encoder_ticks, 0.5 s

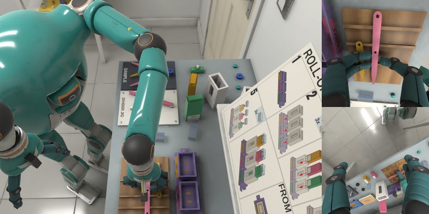R joints 23 127 32 121 133 -92 -40, 340 -278 210, 0 0 -100, 0 100 0, 126, tips 0 -75 146, 12 74 147, -12 74 147. L joints 127 16 -88 61 -78 83 -79, 528 -125 20, 4 2 -100, -86 -50 -4, 15, tips 0 17 130, 12 -16 131, -12 -16 131. Torso joints 387. Base. Camera 707 -352 823, -29 50 -81, 87 49 -1
2309,3488,2417,3427,3563,1005,1594,126,0,-75,146,12,74,147,-12,74,147,3490,2225,1045,2737,1162,2989,1148,15,0,17,130,12,-16,131,-12,-16,131,387,0,0,2048

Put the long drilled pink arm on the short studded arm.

2309,3488,2417,3427,3563,1005,1594,126,0,-75,146,12,74,147,-12,74,147,3486,2223,1043,2738,1159,2985,1149,13,0,13,130,12,-13,131,-12,-13,131,387,0,0,2048
